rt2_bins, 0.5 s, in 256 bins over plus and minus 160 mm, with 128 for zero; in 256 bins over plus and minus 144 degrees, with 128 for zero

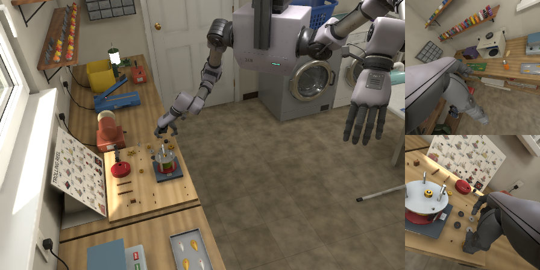R 284 -428 138, 2 -2 -100, 59 -81 2, 26, tips 16 18 108, 23 74 109, 5 44 74, -11 40 66, -27 38 60. L 592 425 635, 0 0 -100, -100 0 0, 96, tips 15 12 123, 26 -105 124, 5 -106 125, -16 -106 122, -40 -102 103. Base. Camera 1357 447 1127, -69 -42 -59, -48 88 -7

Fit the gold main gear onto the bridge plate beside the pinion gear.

0 97 113 90 128 128 110 183 128 128 128 128 128 128 128 128 128 128 128 128 128 128 128 128 128 128 128 128 128 0 128 128 128 128 128 128 128 128 128 128 128 128 128 128 128 128 128 128
